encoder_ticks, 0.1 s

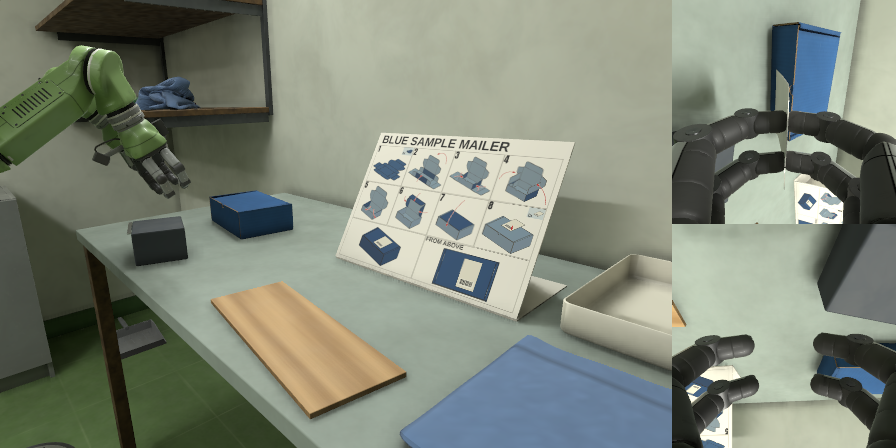R joints -1 -50 92 84 43 -124 -45, 467 -191 970, 43 0 -90, 0 100 0, 42, tips 19 -29 131, 18 29 131, -18 29 131, -18 -29 131. L joints -26 -37 77 89 131 105 -15, 520 60 998, 69 -4 -72, 72 -3 69, 0, tips 18 7 130, 18 -4 130, -18 -5 130, -18 7 131. Torso joints 676. Base. Camera 187 -1100 1141, 58 77 -27, 79 -61 -2
2033,1474,3090,3002,2534,637,1531,42,19,-29,131,18,29,131,-18,29,131,-18,-29,131,1754,1625,2919,3057,3541,3245,1879,0,18,7,130,18,-4,130,-18,-5,130,-18,7,131,676,0,0,2048

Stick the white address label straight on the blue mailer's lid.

2033,1474,3090,3002,2534,636,1531,42,19,-29,131,18,29,131,-18,29,131,-18,-29,131,1796,1666,2913,3022,3559,3233,1867,0,18,-5,120,18,15,114,-18,15,116,-18,-16,113,676,0,0,2048
